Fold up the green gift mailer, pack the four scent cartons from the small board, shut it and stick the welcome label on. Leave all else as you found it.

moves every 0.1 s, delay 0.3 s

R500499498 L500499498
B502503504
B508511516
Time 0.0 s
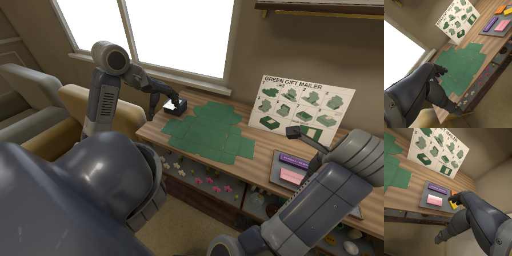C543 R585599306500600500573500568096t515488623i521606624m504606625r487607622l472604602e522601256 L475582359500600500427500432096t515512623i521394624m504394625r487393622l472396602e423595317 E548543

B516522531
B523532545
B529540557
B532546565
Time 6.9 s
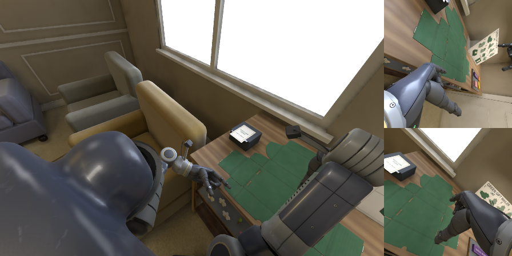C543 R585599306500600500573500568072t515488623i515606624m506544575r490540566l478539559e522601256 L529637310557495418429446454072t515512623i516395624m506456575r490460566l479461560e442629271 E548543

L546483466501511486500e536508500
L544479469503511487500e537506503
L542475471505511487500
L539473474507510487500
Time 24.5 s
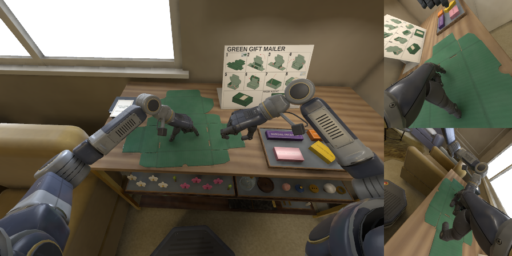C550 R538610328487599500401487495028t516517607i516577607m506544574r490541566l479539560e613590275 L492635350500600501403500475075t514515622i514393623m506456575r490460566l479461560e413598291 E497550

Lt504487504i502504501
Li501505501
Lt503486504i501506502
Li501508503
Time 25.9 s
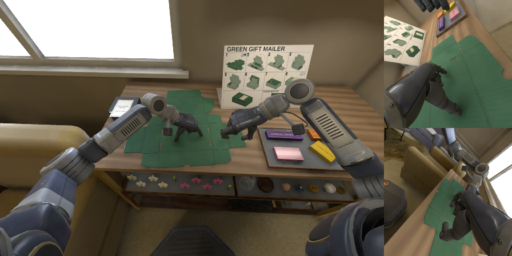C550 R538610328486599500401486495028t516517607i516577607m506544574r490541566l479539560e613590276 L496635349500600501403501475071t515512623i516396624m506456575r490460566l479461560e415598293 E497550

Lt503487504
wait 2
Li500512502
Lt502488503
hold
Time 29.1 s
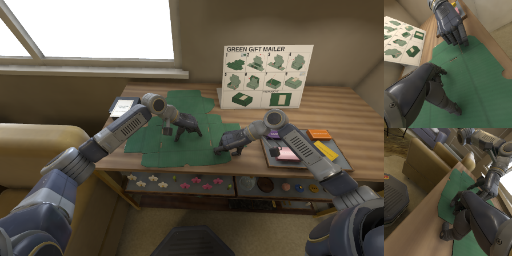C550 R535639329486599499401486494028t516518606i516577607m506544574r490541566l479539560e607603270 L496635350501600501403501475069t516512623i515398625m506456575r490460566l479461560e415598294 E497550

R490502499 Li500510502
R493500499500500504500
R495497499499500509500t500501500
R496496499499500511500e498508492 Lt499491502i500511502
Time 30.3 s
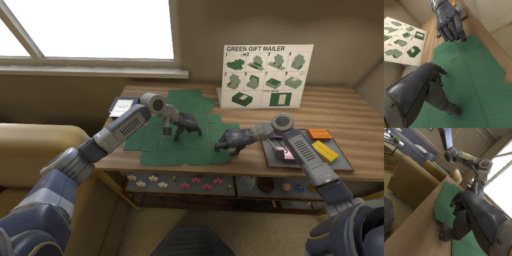C550 R531633328458591497410458494030t517516607i516577607m506544574r490541566l479539560e603610265 L496635350501600501403502475068t513512623i515401625m506456575r490460566l479461560e415598293 E497550

R494487499t501498501e501498502 Lt503496501
R491487499e503495504 Lt503496501
R489487499 Lt504497501i501509502
R486487499
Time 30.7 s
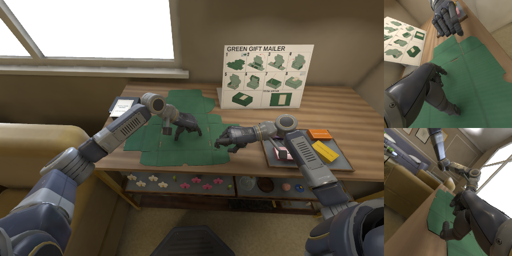C550 R530628328446584496416446495027t515519606i516577607m506544574r490541566l479539560e601612264 L496635350501600501403501475068t513511623i515400625m506456575r490460566l479461560e415598293 E497550

R483489499
R481493500500506498500
R480498502499513495500 Lt505497501
R478502502499517496500e498506488
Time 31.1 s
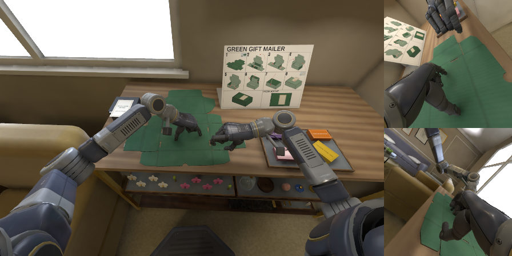C550 R524622328446584496416446495028t516517607i516577607m506544574r490541566l479539560e601611266 L496635350501600501403501475068t514511623i515400625m506456575r490460566l479461560e415598293 E497550

R476506502500519498500e495510484
R477509502501519500500e491514481
R480511502501519500500
R484513502500519500500
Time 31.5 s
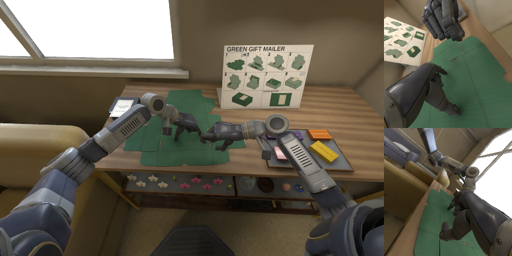C550 R515622329450587505414450512028t516517607i516577607m506544574r490541566l479539560e600613264 L496635350501600501403502475068t514511623i515400625m506456575r490460566l479461560e415598293 E497550

R486515502500518500500 Lt506497501
R488515502501514500500
R490515501501510500500
R493514500500506500500
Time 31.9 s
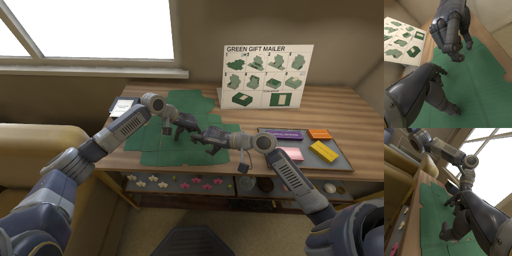C550 R507627330454587519421450536028t516517607i516577607m506544574r490541566l479539560e596619255 L496635350501600501403502475068t514511623i515400625m506456575r490460566l479461560e415598293 E497550

R496511500
R499506500
R499505499
Rt500499500
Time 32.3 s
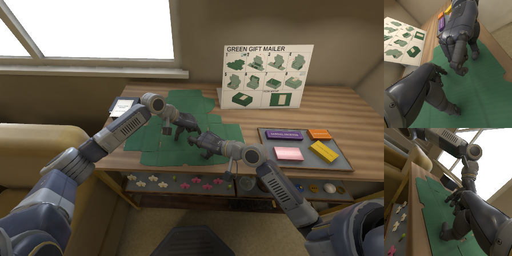C550 R504633331457586526427450546028t516517607i516577607m506544574r490541566l479539560e589624248 L496635350501600501403502475068t515511623i516400625m506456575r490460566l479461560e415598293 E497550

R499504500
Rt501498500 Lt506497501
R502497500500497500500
R509482499500492500500
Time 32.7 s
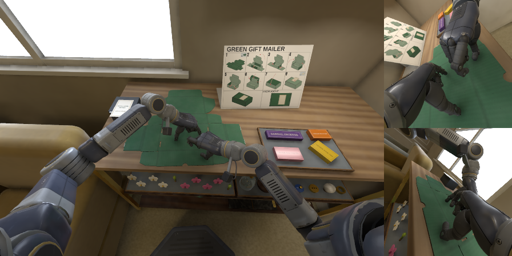C550 R504634331458587526426450546027t515518606i516577607m506544574r490541566l479539560e589624248 L496635350501600501403502475068t515511623i515400625m506456575r490460566l479461560e415598294 E497550

R517468500500487500500
R524464501499483497500 Lt506497500
R528468507498483494500e530464541
R529475521497487492500e525461543 Lt507497501
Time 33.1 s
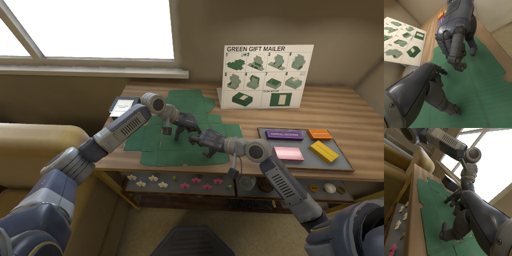C550 R506628331456587522423451540029t516517607i516577607m506544574r490541566l479539560e592622251 L496635350501600501403502476068t515511623i516400625m506456575r490460566l479461560e415598294 E497550

R527485535497493491500 Lt508497501
R523495546497497491500 Lt509496501i500509502
R519505551497500491500 Lt506496501
R515512552498501492500e491476538 Lt505497501
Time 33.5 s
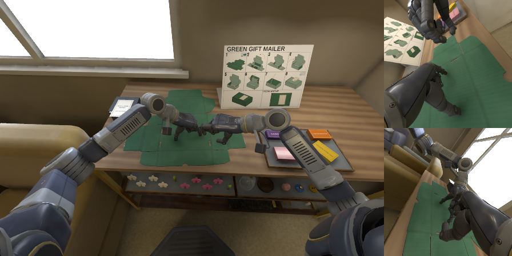C550 R517617335460591511412459525029t516517607i516577607m506544574r490541566l479539560e604608268 L496635350501600501403501476068t515511622i516400625m506456575r490460566l479461560e415598293 E497550

R513519550498501492500e487479535
R511525549499502492500e481484533 Lt504497500
R509530548499502492500e475487532 Lt504497500
R509532548499502492500e469487533
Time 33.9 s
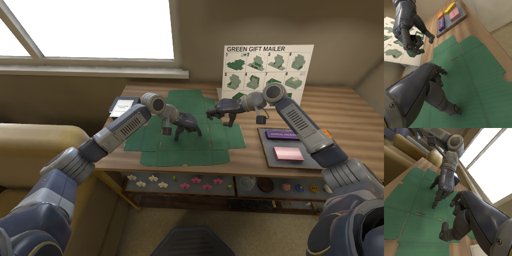C550 R527619358474596505407473524029t516517607i516577607m506544574r490541566l479539560e603596285 L496635350501600501403501476068t515511623i516400625m506456575r490460566l479461560e415598293 E497550

R507526538499502494500e471489527 Lt506497501
R504514519500502496500 Lt505496501
R502505504501501498500 Lt504496501
hold
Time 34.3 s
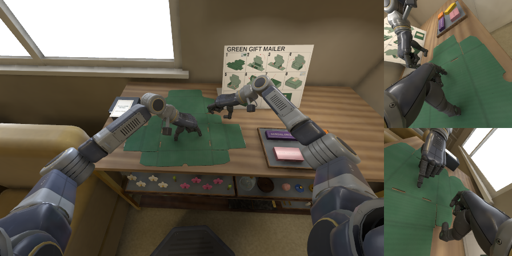C550 R531632379484599503405484527029t516517607i516577607m506544574r490541566l479539560e592589300 L496635350501600501403501475068t515511622i515400625m506456575r490460566l479461560e415598293 E497550

R500501499
hold
hold
R496489482501500502500
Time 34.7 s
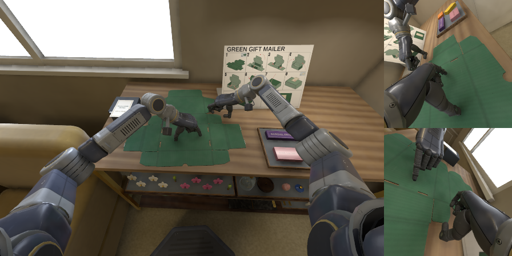C550 R532634382486599504405486528029t516517607i516577607m506544574r490541566l479539560e588588303 L496635350501600501403501476068t515511622i515400625m506456575r490460566l479461560e415598293 E497550

R493478465502500505500
R493473458502500506500e529511471 L499511497
R493475458501499506500
R494481458501498504500
R496489458501496503500
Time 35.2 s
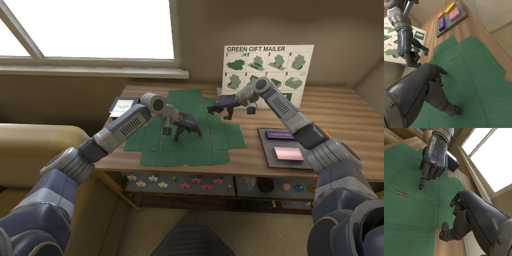C550 R530628372482598506406481528029t516517607i516577607m506544574r490541566l479539560e594591297 L496635350501600501403501475068t515511622i515400625m506456575r490460566l479461560e415598293 E497550

R500500459500493500500e512509477
R504510459499490498500e510507479
R507518459498488496500e508508479
R509523459498487495500e506509480 Li500508502
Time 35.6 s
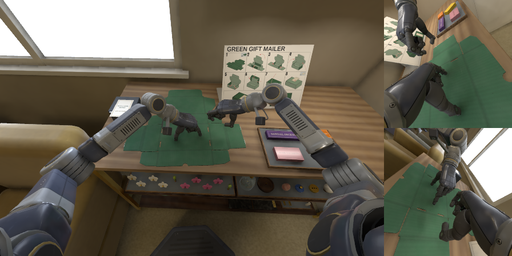C550 R528621354476597507406475523029t516517607i516577607m506544574r490541566l479539560e603596285 L496635350501600501403501475068t515511622i515400625m506456575r490460566l479461560e415598293 E497550

R509525459499487494500e506508480
R508523462499487494500
R505514477499492496500
R502505493 L499511498499499501500i500507501
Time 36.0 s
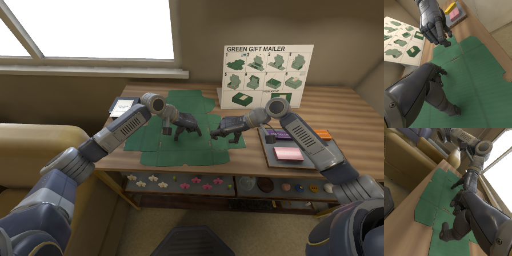C550 R532629336482598502402482506029t516517607i516577607m506544574r490541566l479539560e607599276 L496635350501600501403501475068t515511622i515400625m506456575r490460566l479461560e415598293 E497550

hold
Li500506501
hold
hold
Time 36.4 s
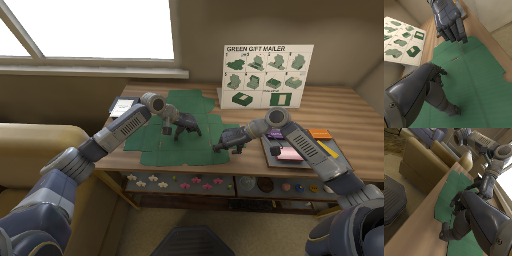C550 R534634328486599500401486497029t516517607i516577607m506544574r490541566l479539560e608601270 L496635350501600501403501475068t515511622i515400625m506456575r490460566l479461560e415598294 E497550

Li500507502
R500500501 Li500508502
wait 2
L499511497
hold
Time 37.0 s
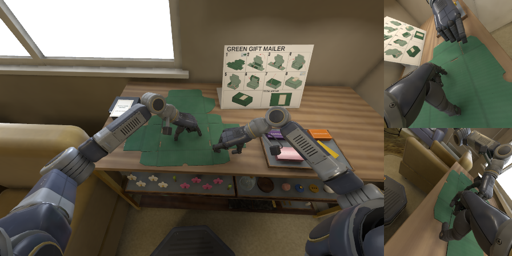C550 R534634328486599500401486497029t516517607i516577607m506544574r490541566l479539560e608601271 L496635350501600501403501475068t515511622i515400625m506456575r490460566l479461560e415598294 E497550

R500503500
R500511499500499500500 Li500507501
R499516499
R495511499
R492504499
R490502499 Li500508502
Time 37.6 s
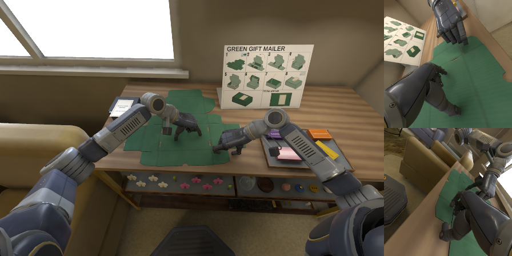C550 R534637328486599500401486496029t516517607i516577607m506544574r490541566l479539560e608602270 L496635350501600501403501475068t515511622i515400625m506456575r490460566l479461560e415598293 E497550

R491501499499500502500t499500500 Li500509502
R493498499499499507500
R495496499499499511500t499502499
R496496499500500511500t499504499e497508491
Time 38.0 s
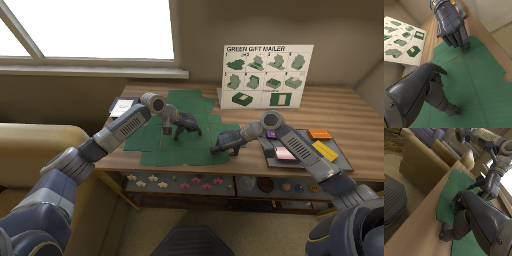C550 R531638328487599500401487497030t517515607i516577607m506544574r490541566l479539560e606603271 L496635350501600501403501475068t515511622i515400625m506456575r490460566l479461560e415598294 E497550

R496495499500500511500
R496493499499499513500t499505498
R496491499499499514500t499506497 Li501508502
R496490499500500513500t498506497
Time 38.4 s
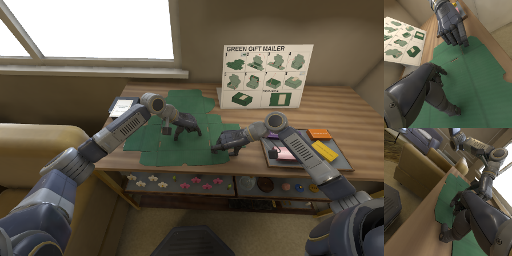C550 R531637328474597500404474497032t517514608i516577607m506544574r490541566l479539560e605606268 L496635350501600501403501475068t515511622i515400625m506456575r490460566l479461560e415598293 E497550

R495489499500500512500
R493488499499499512500t498504498
R492487499499499511500t498504498
R490488499500499507500
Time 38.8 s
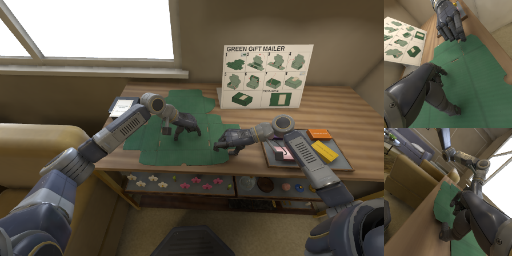C550 R530633328456590499410456497029t517517607i516577607m506544574r490541566l479539560e603610264 L496635350501600501403502475067t515511622i515402626m506456575r490460566l479461560e415598293 E497550

R488489499t498502499e500498504 Li501505501
R485489499t498500500
R483490500t498498500 Li501504501
R481491500t498498501
